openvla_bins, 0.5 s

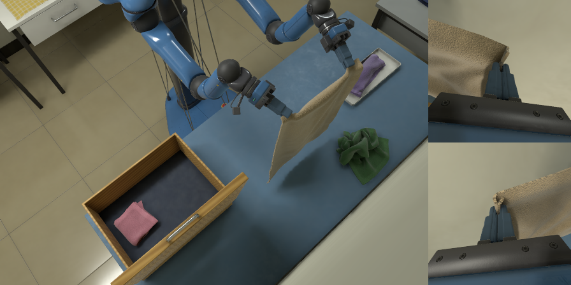R 225 -90 1132, 81 59 -1, -13 20 97, 5. L 442 -259 1197, 40 90 -13, 13 -20 -97, 4. Base. Camera 2425, -7 -43 -90

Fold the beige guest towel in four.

131 132 129 128 128 128 11 130 131 128 128 128 128 0 128 128 128
